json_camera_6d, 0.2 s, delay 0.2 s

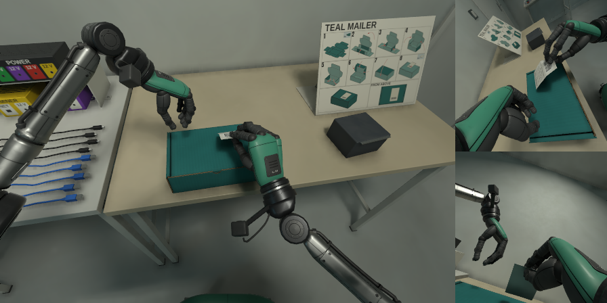R 19 -36 463, -48 -44 76, 5 -88 -48, 0, tips 16 38 124, 21 49 125, 4 51 125, -13 47 122, -27 50 110. L -123 -71 507, -6 72 69, -88 29 -38, 13, tips 15 -33 124, 21 -61 125, 4 -61 126, -12 -61 121, -27 -63 110. Base. Head 0 42. Camera 1279, 0 -64 -77
{"right": {"position": [0.019, -0.036, 0.463], "rotation": [-0.877, 0.195, -0.439, 0.046, -0.875, -0.481], "gripper": 0.000, "thumb": [0.016, 0.038, 0.124], "index": [0.021, 0.049, 0.125], "middle": [0.004, 0.051, 0.125], "ring": [-0.013, 0.047, 0.122], "little": [-0.027, 0.050, 0.110]}, "left": {"position": [-0.123, -0.071, 0.507], "rotation": [0.476, 0.630, -0.613, -0.877, 0.294, -0.380], "gripper": 0.013, "thumb": [0.015, -0.033, 0.124], "index": [0.021, -0.061, 0.125], "middle": [0.004, -0.061, 0.126], "ring": [-0.012, -0.061, 0.121], "little": [-0.027, -0.063, 0.110]}, "base": [0.000, 0.000, 0.000], "head": [0.000, 0.734]}

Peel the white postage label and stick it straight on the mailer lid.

{"right": {"position": [-0.023, -0.052, 0.478], "rotation": [-0.894, 0.139, -0.425, 0.060, -0.904, -0.423], "gripper": 0.000, "thumb": [0.017, 0.046, 0.120], "index": [0.021, 0.042, 0.122], "middle": [0.004, 0.048, 0.124], "ring": [-0.013, 0.047, 0.122], "little": [-0.027, 0.049, 0.110]}, "left": {"position": [-0.122, -0.069, 0.508], "rotation": [0.476, 0.631, -0.613, -0.877, 0.291, -0.383], "gripper": 0.013, "thumb": [0.015, -0.033, 0.124], "index": [0.021, -0.061, 0.125], "middle": [0.004, -0.061, 0.125], "ring": [-0.012, -0.061, 0.121], "little": [-0.027, -0.063, 0.110]}, "base": [0.000, 0.000, 0.001], "head": [0.002, 0.734]}
